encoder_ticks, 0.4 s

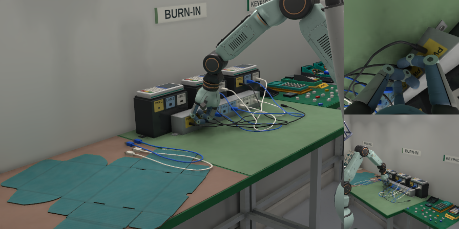R joints -13 18 100 -12 34 22, 535 108 825, 29 0 -96, 96 -1 29, 15, tips 0 26 100, 8 -6 125, -9 -6 125. Torso joints 110. Base. Camera -580 1333 1338, 69 -67 -27, -70 -71 -6
1898,2253,3187,1916,2435,2296,15,0,26,100,8,-6,125,-9,-6,125,110,0,0,2048

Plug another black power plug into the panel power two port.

1895,2240,3206,1912,2431,2302,0,0,28,98,4,-3,124,-5,-2,125,110,0,0,2048
